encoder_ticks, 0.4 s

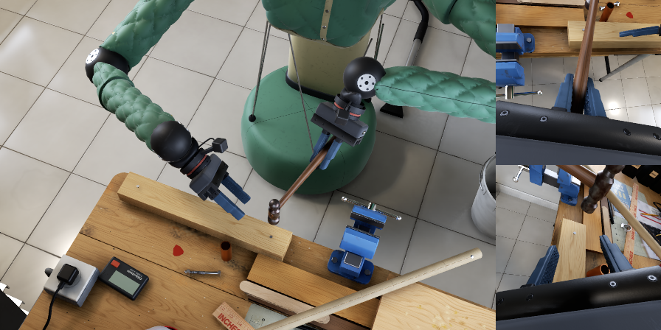R joints 58 28 -48 102 -95 62 -61, 814 68 111, 17 84 -51, 82 16 55, 64. L joints 89 61 -80 137 -120 76 63, 660 194 146, 64 -18 -75, -27 -96 0, 17. Torso joints 492. Camera 1375 327 1300, -48 -21 -85, -39 92 -1
2710,2363,1498,3210,967,2750,1356,64,3063,2747,1140,3608,679,2915,2762,17,492

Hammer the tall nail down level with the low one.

2667,2363,1535,3228,1002,2681,1158,60,3062,2749,1140,3610,670,2912,2765,0,492
